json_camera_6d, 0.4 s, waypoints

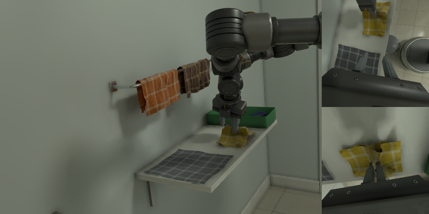R 323 102 1460, 12 96 24, 48 -27 84, 8. L 255 67 1247, 14 73 67, 83 29 -48, 42. Base. Camera 1339, -12 -97 -23
{"right": {"position": [0.323, 0.102, 1.460], "rotation": [-0.870, -0.012, 0.493, 0.478, -0.267, 0.837], "gripper": 0.008}, "left": {"position": [0.255, 0.067, 1.247], "rotation": [0.545, -0.623, 0.560, 0.826, 0.288, -0.484], "gripper": 0.042}, "base": [0.000, 0.000, 0.000]}

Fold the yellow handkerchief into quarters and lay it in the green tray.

{"right": {"position": [0.322, 0.090, 1.457], "rotation": [-0.871, -0.010, 0.492, 0.476, -0.268, 0.837], "gripper": 0.007}, "left": {"position": [0.254, 0.067, 1.247], "rotation": [0.545, -0.623, 0.560, 0.826, 0.288, -0.484], "gripper": 0.042}, "base": [0.000, 0.000, 0.000]}
